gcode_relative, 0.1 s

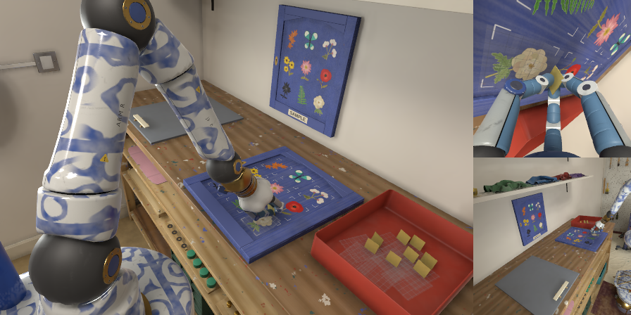R 510 89 45, 61 0 -79, 79 -3 61, 0, tips 0 -5 145, 4 6 147, -6 7 146. Base. Camera 59 -345 593, 51 68 -53, 81 -59 3

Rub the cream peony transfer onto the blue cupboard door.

G91 G1 X-0.5 Y-0.3 Z1.3 A-0.2 B-0.6 C-0.4 S23.9
